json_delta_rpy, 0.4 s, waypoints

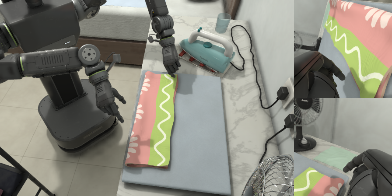R 648 20 926, 43 34 -84, 77 -62 14, 48, tips 12 -2 104, 13 80 106, 5 36 62, -8 34 55, -18 33 49. L 558 341 835, 34 32 -88, -68 73 0, 25, tips 12 -14 104, 12 -65 105, 5 -36 62, -9 -34 56, -18 -33 50. Camera 1042 -182 1555, -48 37 -79, 61 79 0

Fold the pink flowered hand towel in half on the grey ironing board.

{"right": {"position": {"x": -0.2, "y": -0.3, "z": 0.2}, "grip": 0.59, "thumb": {"thumb_x": -0.1, "thumb_y": 0.1, "thumb_z": 0.0}, "index": {"index_x": 0.1, "index_y": 0.2, "index_z": 0.0}, "middle": {"middle_x": 0.0, "middle_y": 0.0, "middle_z": -0.5}, "ring": {"ring_x": 0.0, "ring_y": 0.4, "ring_z": -0.3}, "little": {"little_x": 0.3, "little_y": 0.1, "little_z": -0.7}}, "left": {"position": {"x": -53.2, "y": -32.1, "z": 67.6}, "grip": 0.52, "thumb": {"thumb_x": -0.1, "thumb_y": 13.7, "thumb_z": 0.0}, "index": {"index_x": 0.0, "index_y": -13.7, "index_z": 0.1}, "middle": {"middle_x": 0.0, "middle_y": 0.0, "middle_z": 0.1}, "ring": {"ring_x": 0.0, "ring_y": 0.0, "ring_z": 0.2}, "little": {"little_x": 0.3, "little_y": 0.0, "little_z": 0.0}}}
